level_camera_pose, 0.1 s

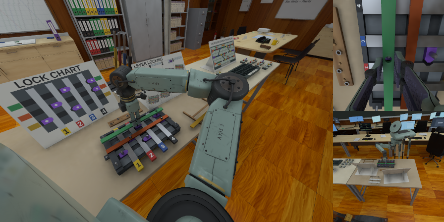R -166 438 390, 0 100 0, 64 0 -77, 22. Base. Camera 515, 0 68 73, 100 0 0
R459610347500600500564500423022 B500500500

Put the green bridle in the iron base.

R459610347500600500564500423011
